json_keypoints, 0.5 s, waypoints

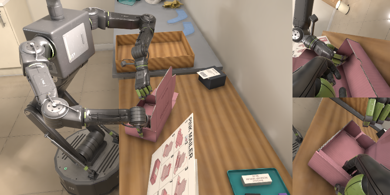R 514 -167 811, 1 -4 -100, -12 99 -4, 9, tips 16 37 122, 21 62 124, 5 61 123, -12 59 120, -27 62 109. L 470 -6 894, 40 4 -91, -12 99 -1, 9, tips 17 -30 106, 18 -65 108, 6 -43 74, -10 -40 66, -21 -39 60. Base. Camera 855 -857 1639, -33 71 -62, 92 39 -3
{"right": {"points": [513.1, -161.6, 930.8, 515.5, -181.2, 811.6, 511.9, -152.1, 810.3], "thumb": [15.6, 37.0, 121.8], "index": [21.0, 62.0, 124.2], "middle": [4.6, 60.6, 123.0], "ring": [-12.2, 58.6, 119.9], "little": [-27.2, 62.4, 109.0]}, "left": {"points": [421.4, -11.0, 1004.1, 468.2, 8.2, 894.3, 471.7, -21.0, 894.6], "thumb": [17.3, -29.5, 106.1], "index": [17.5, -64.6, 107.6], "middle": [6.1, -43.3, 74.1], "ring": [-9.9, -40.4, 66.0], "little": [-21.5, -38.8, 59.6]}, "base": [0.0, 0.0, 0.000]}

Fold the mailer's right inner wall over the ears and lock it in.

{"right": {"points": [513.0, -163.8, 928.0, 514.6, -178.0, 808.4, 512.2, -158.2, 807.7], "thumb": [17.6, 60.4, 112.2], "index": [20.1, 41.2, 114.7], "middle": [4.2, 49.3, 117.3], "ring": [-11.8, 54.0, 118.0], "little": [-27.3, 62.3, 109.0]}, "left": {"points": [415.2, -54.1, 1024.3, 442.7, -28.2, 909.5, 445.7, -57.0, 907.4], "thumb": [17.4, -28.8, 106.0], "index": [17.1, -64.7, 107.6], "middle": [6.0, -43.4, 74.2], "ring": [-9.9, -40.4, 66.1], "little": [-21.2, -38.8, 59.6]}}
